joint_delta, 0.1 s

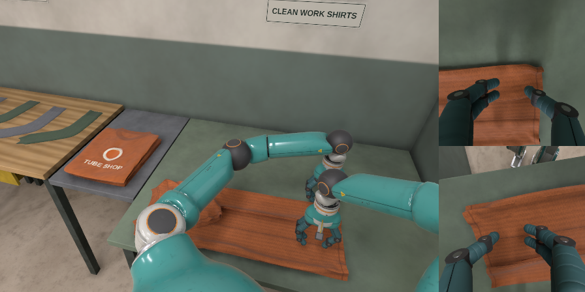R joints 155 38 -116 101 -55 60 141, 456 17 75, 2 0 -100, -42 91 -1, 41, tips 0 -30 146, 12 28 147, -12 29 147. L joints 115 42 -63 68 -94 100 -13, 620 88 76, 0 0 -100, 43 -90 0, 41, tips 0 29 146, 12 -28 147, -12 -28 147. Torso joints 348. Base. Camera -84 -139 787, 56 57 -60, 71 -70 0

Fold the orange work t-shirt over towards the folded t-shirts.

R482538493507484510438500t500500500i500500500m500500500 L507468494466493494533501t500500500i500499500m500500500 B500500500
